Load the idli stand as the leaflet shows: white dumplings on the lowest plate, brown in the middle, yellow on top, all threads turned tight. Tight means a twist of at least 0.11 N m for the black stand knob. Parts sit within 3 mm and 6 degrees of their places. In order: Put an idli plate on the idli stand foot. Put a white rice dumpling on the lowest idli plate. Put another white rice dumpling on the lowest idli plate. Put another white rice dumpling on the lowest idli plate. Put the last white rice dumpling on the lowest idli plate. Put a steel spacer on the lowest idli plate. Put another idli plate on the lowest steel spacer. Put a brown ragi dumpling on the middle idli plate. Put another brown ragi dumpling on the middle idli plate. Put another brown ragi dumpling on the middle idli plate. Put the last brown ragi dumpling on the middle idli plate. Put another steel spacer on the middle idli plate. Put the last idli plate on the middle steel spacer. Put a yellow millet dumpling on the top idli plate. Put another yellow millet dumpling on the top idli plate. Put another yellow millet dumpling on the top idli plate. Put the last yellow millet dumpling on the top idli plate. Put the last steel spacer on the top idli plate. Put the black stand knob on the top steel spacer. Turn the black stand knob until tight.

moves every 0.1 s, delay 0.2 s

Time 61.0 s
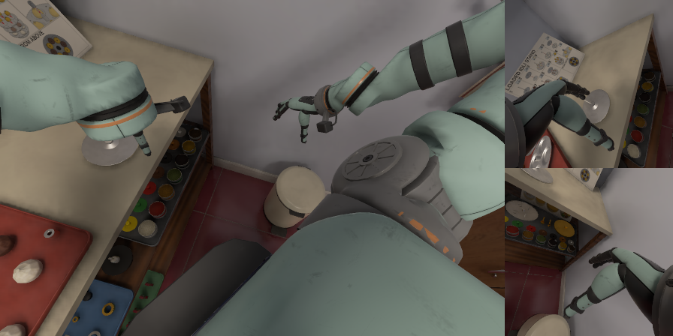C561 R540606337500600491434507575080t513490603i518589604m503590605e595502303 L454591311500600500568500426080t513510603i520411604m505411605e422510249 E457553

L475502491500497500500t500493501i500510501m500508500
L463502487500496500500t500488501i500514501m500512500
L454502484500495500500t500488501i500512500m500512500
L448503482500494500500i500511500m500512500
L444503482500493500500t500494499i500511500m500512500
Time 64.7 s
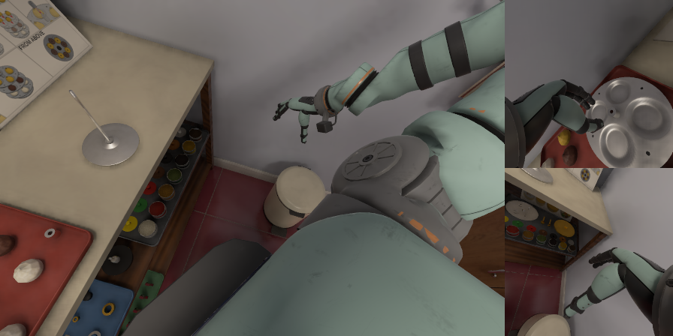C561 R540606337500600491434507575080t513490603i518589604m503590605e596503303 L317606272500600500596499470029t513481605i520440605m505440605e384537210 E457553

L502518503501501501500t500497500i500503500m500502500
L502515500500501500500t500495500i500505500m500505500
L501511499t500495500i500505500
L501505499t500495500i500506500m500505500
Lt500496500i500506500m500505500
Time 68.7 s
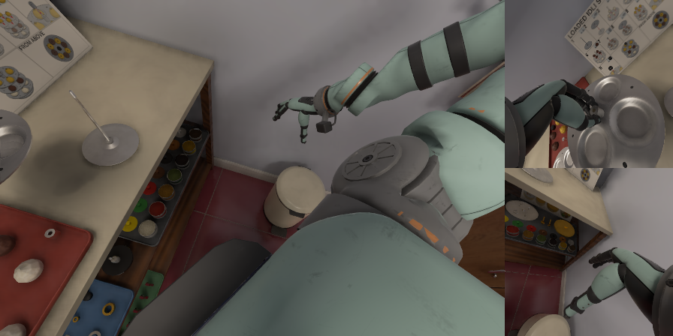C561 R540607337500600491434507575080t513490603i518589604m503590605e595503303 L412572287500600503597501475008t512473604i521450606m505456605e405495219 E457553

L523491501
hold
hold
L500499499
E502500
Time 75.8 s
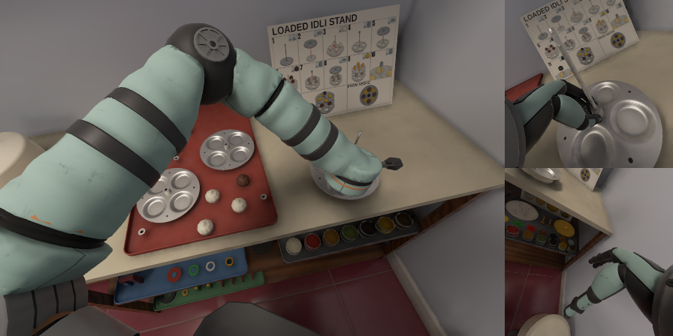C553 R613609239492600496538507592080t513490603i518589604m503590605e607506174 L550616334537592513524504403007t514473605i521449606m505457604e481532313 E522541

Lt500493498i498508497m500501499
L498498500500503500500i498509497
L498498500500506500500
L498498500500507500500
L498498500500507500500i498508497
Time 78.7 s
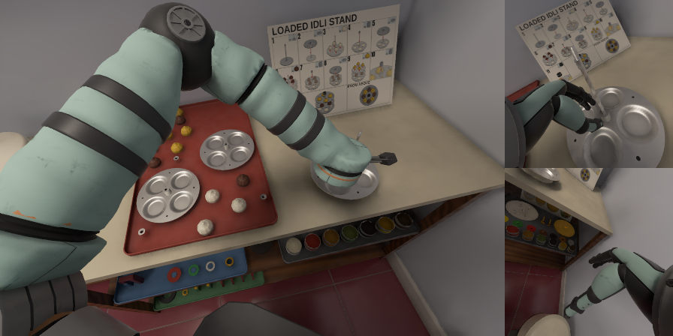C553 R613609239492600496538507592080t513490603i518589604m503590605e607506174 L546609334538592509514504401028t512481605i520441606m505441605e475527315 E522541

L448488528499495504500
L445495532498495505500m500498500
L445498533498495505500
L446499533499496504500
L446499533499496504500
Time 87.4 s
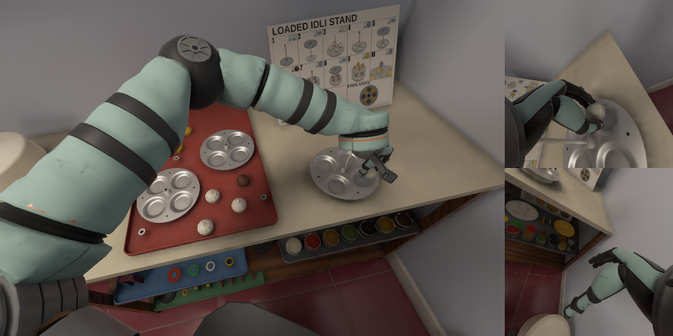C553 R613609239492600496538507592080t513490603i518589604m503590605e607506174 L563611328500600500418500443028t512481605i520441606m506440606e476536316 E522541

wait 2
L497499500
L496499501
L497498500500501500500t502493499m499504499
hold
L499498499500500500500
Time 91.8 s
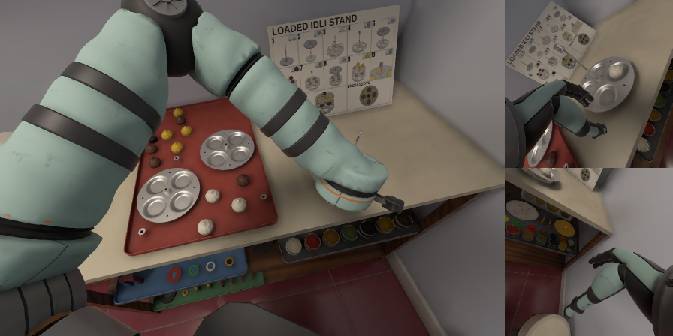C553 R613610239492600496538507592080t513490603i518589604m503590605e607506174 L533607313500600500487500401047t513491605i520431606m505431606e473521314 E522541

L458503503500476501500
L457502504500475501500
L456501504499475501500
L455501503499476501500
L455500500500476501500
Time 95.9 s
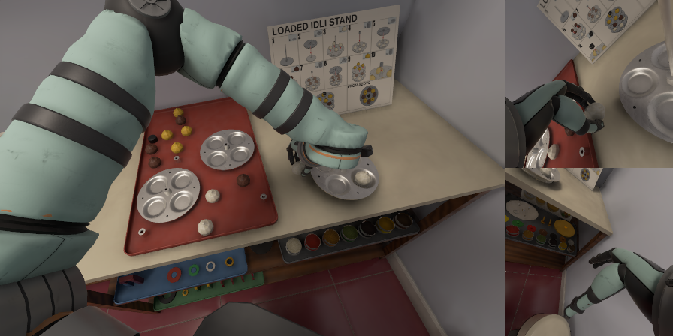C553 R613610239492600496538507592080t513490603i518589604m503590605e607506174 L524606331497600499532500405029t513482604i520440605m505441605e469523316 E522541

L522516514501511499500
L510512506500506498500
hold
L499500500t499494499
hold
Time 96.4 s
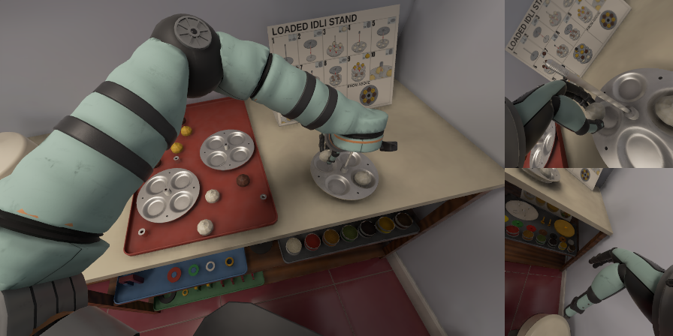C553 R613610239492600496538507592080t513490603i518589604m503590605e607506174 L541610341498600499505499400029t513482604i520440605m505441605e476530315 E522541

L499499499501500500500
hold
L498500499
L498507499
L499513499
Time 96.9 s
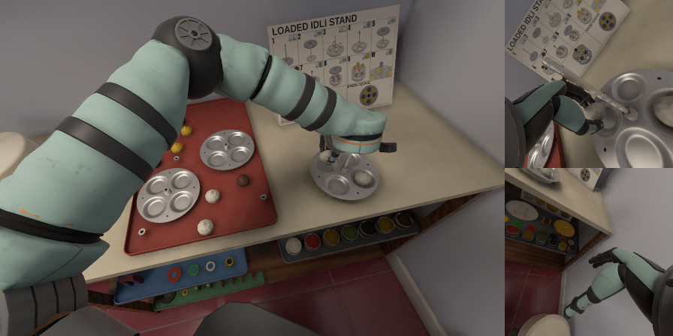C553 R613610239492600496538507592080t513490603i518589604m503590605e607506174 L541610341498600500505500400029t512482604i520441605m505441605e476531315 E522541

L499513499
L499510500t501496500i500502500m500502500
L499505500t500499500i500501500m500501500
Lt500501500i500499500m500499500
Lt500501500i500499500
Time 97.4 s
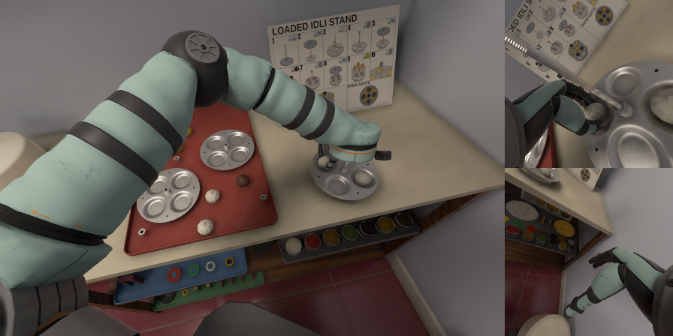C553 R613610239492600496538507592080t513490603i518589604m503590605e607506174 L541617341498600500505500400029t512482604i520440605m505441605e478535315 E522541

Lt500502500i500498500m500498500
Lt500501500
hold
hold
Lt500501500i500498500m500498500
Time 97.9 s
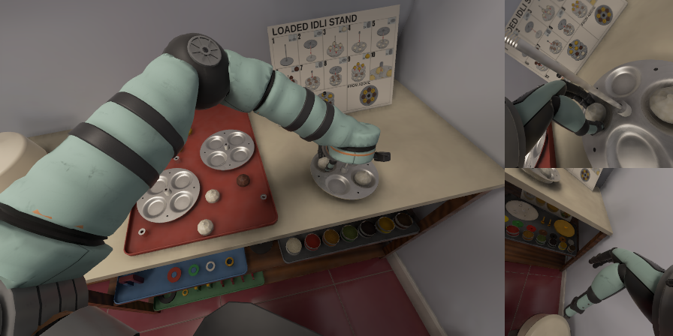C553 R613610239492600496538507592080t513490603i518589604m503590605e607506174 L541617341498600500505500400034t512485605i520438605m505439605e478535315 E522541

L498497499t500502500
L498495499
L499493499t500502500i500497500m500497500
L499493499t501502500m500497500
L499495500
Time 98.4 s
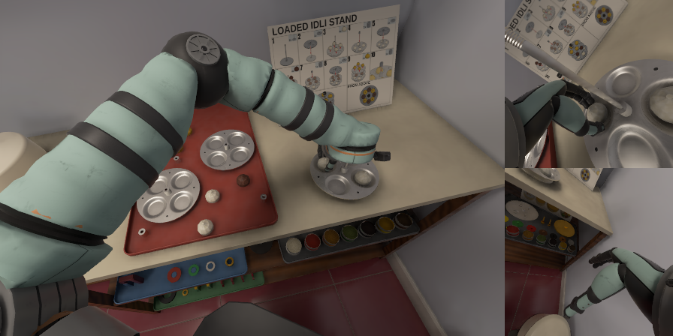C553 R613610239492600496538507592080t513490603i518589604m503590605e607506174 L541616341498600500505500400037t512487605i520436605m505437605e478534315 E522541

L499497500
hold
hold
L498487499
L495476498500498500500t500502500i500497500m500497500
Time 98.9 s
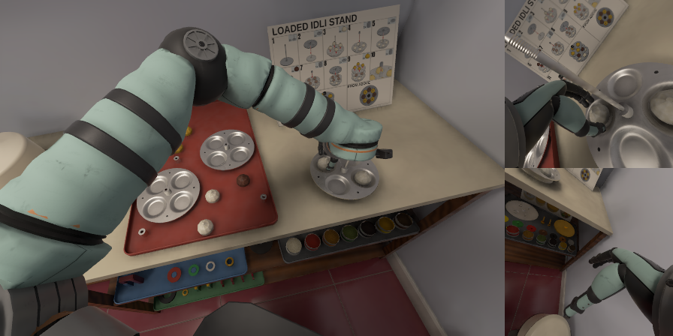C553 R613610239492600496538507592080t513490603i518589604m503590605e607506174 L541615341498600500505500400041t513488605i520434605m505434606e477533315 E522541

L479477495500492500500e485485503
L461485490500486500500t500502500
L449495488501481499500
L443503487501478500500
L440506487501476501500
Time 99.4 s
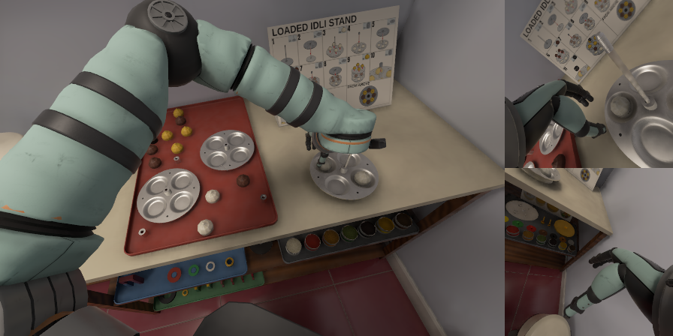C553 R613610239492600496538507592080t513490603i518589604m503590605e608506174 L527607338500600501524501403046t512490605i520431605m505431605e468525317 E522541

L440505488501476501500
L439504488500476501500
L439502487500476501500
L439500486501476501500
L440499485501477501500
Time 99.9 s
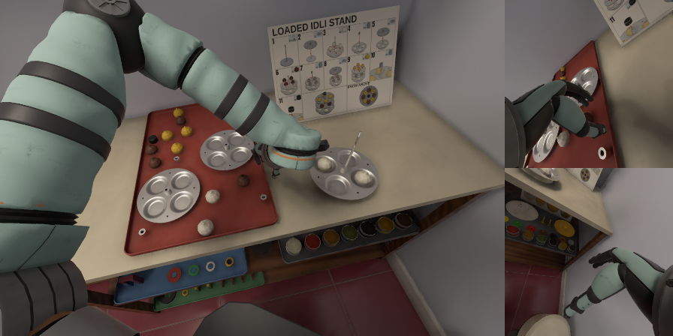C553 R614610239492600496538507592080t513490603i518589604m503590605e608506174 L494609331499600503563502423046t512490605i520431605m505431605e451522320 E522541

L442500484501479501500
L446502484500480502500
L458509487500484502500
L472515491500490501500
L486510495500495501500
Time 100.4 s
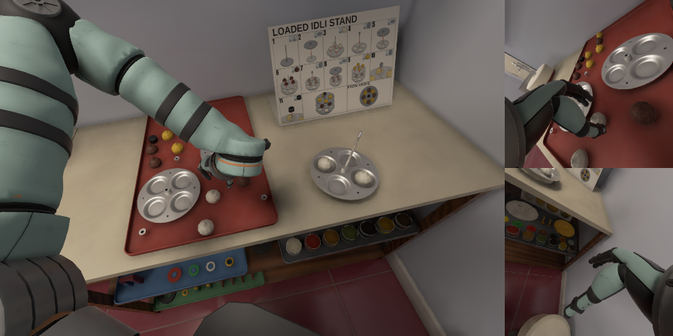C553 R614610239492600496538507592080t513490603i518589604m503590605e608506174 L466611324497600504587504451046t512490605i520431605m505431605e432522319 E522541

L495503498
hold
hold
hold
hold
hold
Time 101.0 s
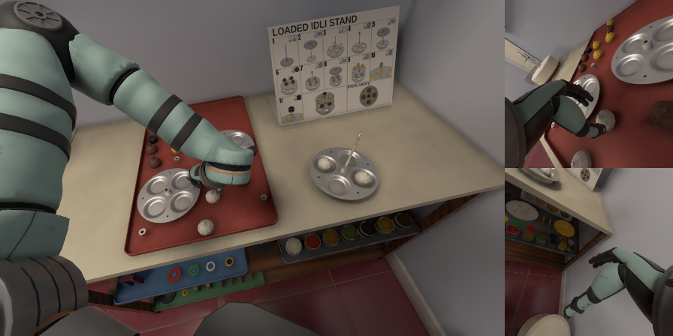C553 R614610239492600496538507592080t513490603i518589604m503590605e608506174 L462614322496600504589505455046t512490605i520431605m505431605e431525319 E522541

L500499500
hold
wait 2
L500509497
L500518495t500497500i500503500m500503500
L500519497t500491500i500508500m500509500
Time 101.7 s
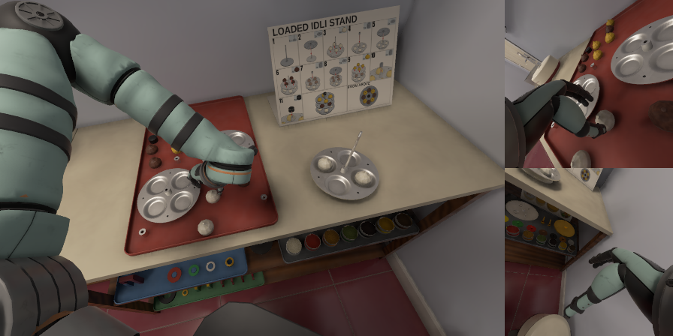C553 R614610239492600496538507592080t513490603i518589604m503590605e608506174 L463616322496600504589505455046t512490605i520431605m505431605e432526320 E522541

L499515499t500488500i500512500m500512500
L499507499t500488500i500512500m500512500
L499501499t500499499i500500499m500501499
Lt501495499i499501499m500501498
Lt501493498m500501498
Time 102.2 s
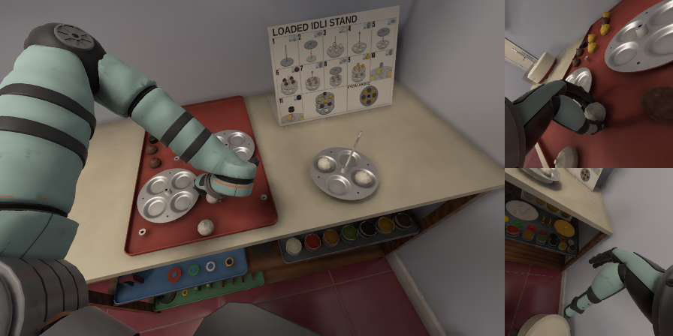C553 R614610239492600496538507592080t513490603i518589604m503590605e608506174 L463623321496600504589505455032t512484605i521439606m505439606e434531321 E522541

Lt501492499i499503500m500504499
Li500504500
hold
Lt500494499
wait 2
L499489499
L501478500500501500500e494488496
L509473503500506500500
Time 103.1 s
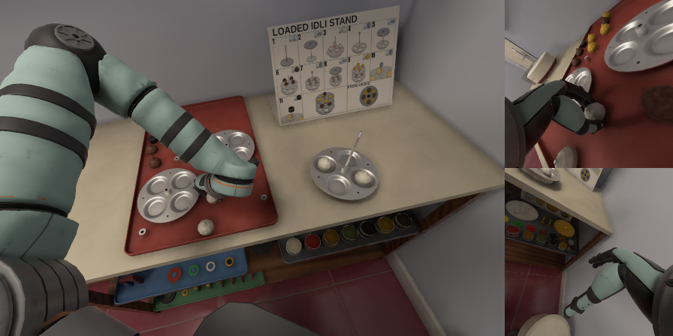C553 R614610239492600496538507592080t513490603i518589604m503590605e608506174 L463622321496600504589505455030t513482604i520439606m505439605e433530321 E522541

L519474506500512500500
L528481509500518500500t500493499i499504499m500504499
L534489512500522500500
L536493514500523500500
L534494515500523500500
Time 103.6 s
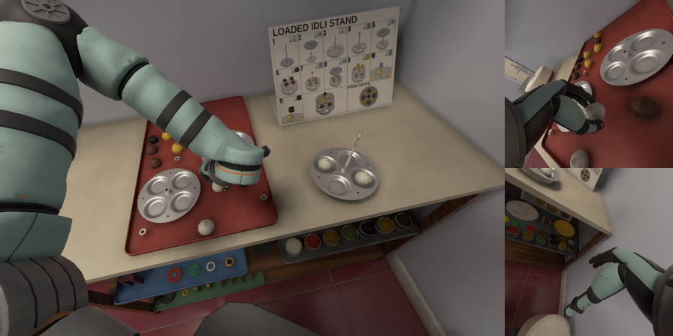C553 R614610239492600496538507592080t513490603i518589604m503590605e608506174 L473611325497600504577505437029t513482604i520440605m505440605e439522320 E522541

L532495515500524499500
L531494516500524499500
L529493516500524499500
L528492517501524499500
L527491518501524499500
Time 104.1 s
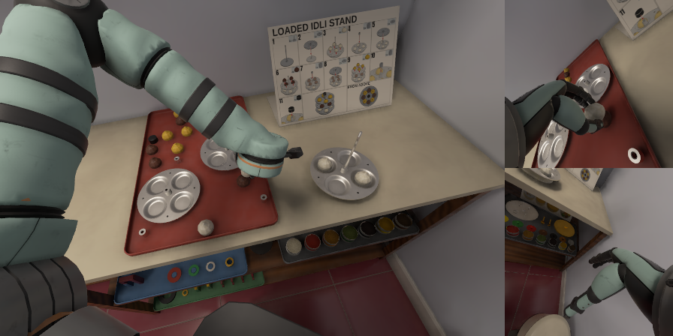C553 R614610239492600496538507592080t513490603i518589604m503590605e608506174 L492608334499600504542505409029t512482604i520440605m505440605e445519319 E522541

L526490518500524499500
L525489517500524499500
L525489516500524499500
L525489516500524499500
L526489515500524499500
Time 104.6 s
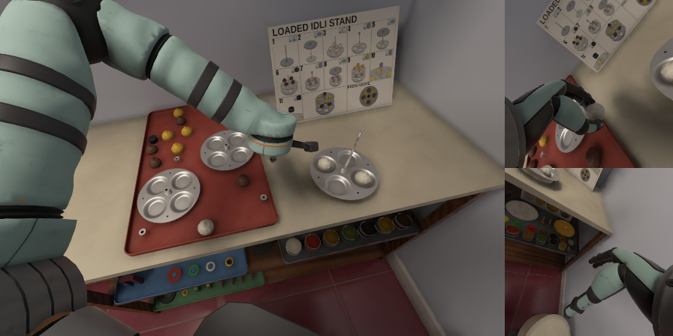C553 R614610239492600496538507592080t513490603i518589604m503590605e608506174 L507604343501600504498504400028t512482604i520440605m505440605e444518319 E522541

L527490514500524499500
L528491512500524498500
L529492509500524498500
L532494506500524499500
L536497502501523499500
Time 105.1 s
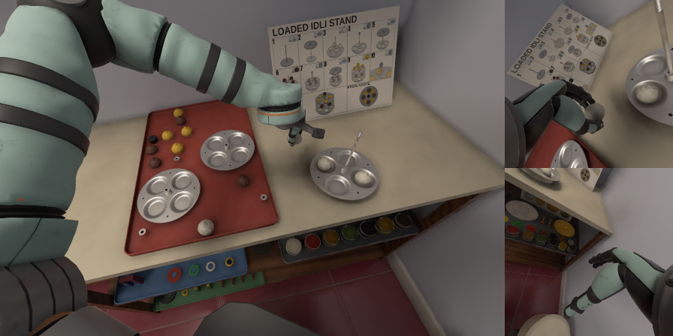C553 R614610239492600496538507592080t513490603i518589604m503590605e608506174 L523599351503600503454504411028t512482604i520440605m505440605e446521319 E522541

L538500498500523499500
L538503494500522499500
L537506491500520499500
L537512489500518499500
L535517488500516499500
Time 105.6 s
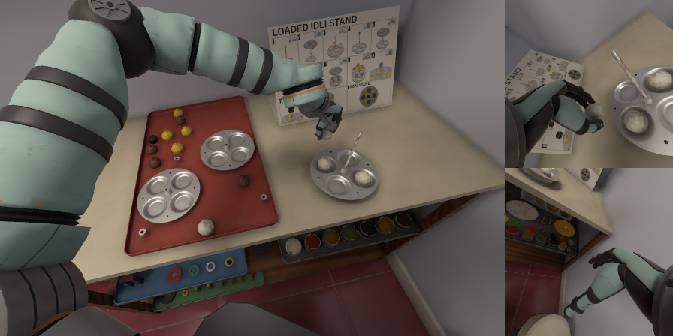C553 R614610239492600496538507592080t513490603i518589604m503590605e608506174 L544600350503600502421504439028t512482604i520440605m505440605e459527320 E522541

L526522490500512498500
L516525493500508499500
L507516496
L500505498
hold
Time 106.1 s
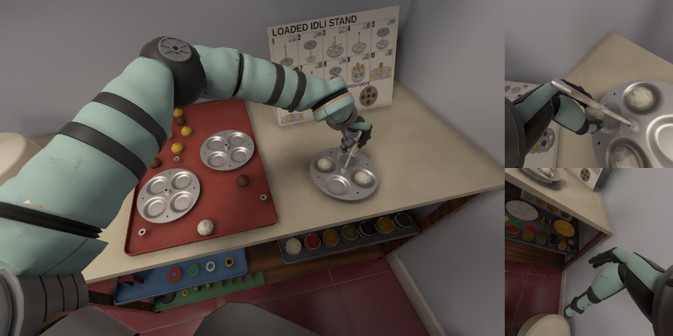C553 R613610239492600496538507592080t513490603i518589604m503590605e607506174 L559611345504600500409504459028t512482604i520440605m505440605e469539319 E522541

L498499499500500499500
hold
L499500499
L499506500
L499513500
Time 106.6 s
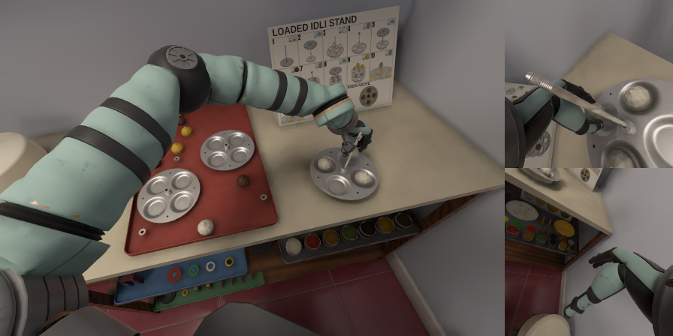C553 R613610239492600496538507592080t513490603i518589604m503590605e608506174 L559611345505600500409505459028t512482604i520440605m505440605e469540319 E522541

L498513499
L498510499t501495499i500502500m500502500
L499505499t500498500i500501500m500501500
Lt500501500i500499500m500499500
Lt500502500i500499500m500499500
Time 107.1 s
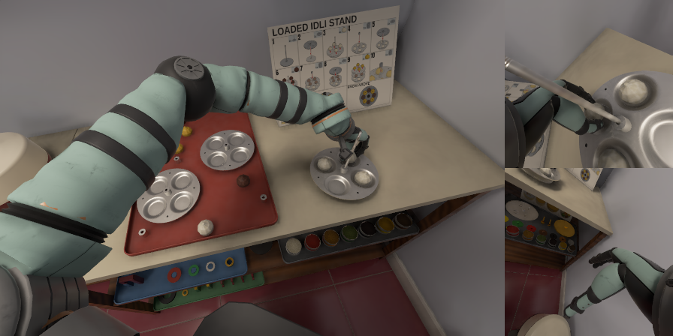C553 R613610239492600496538507592080t513490603i518589604m503590605e608506174 L559618345505600500409504459029t513482604i520440605m505440605e470544319 E522541

Lt500502500i500498500m500498500
hold
Lt500502500i500498500m500498500
L498496499t500502500i500498500m500498500
L498495499t500502500
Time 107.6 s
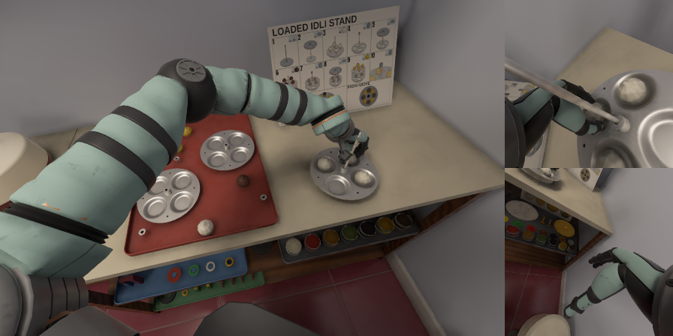C553 R613610239492600496538507592080t513490603i518589604m503590605e608506174 L559618346505600500409505459034t512484604i520438605m505438605e470544319 E522541

L498494499t500503500i500497500m500497500
L499493499
L499495499
Li500499500m500499500
hold
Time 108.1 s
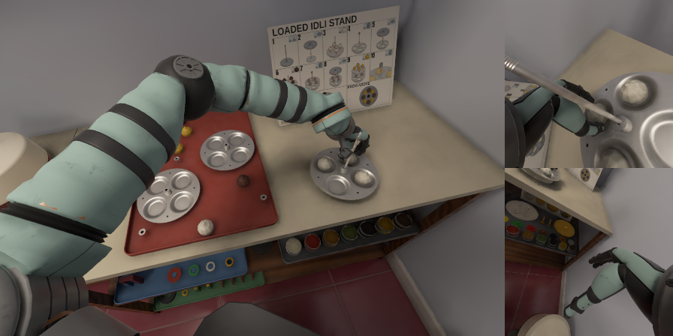C553 R613610239492600496538507592080t513490603i518589604m503590605e608506174 L559616346505600500409505459040t512487604i520434605m505434605e470542319 E522541

hold
hold
hold
L498498498
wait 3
L498486499
L496474501500498500500t501502500i500497500m500497500
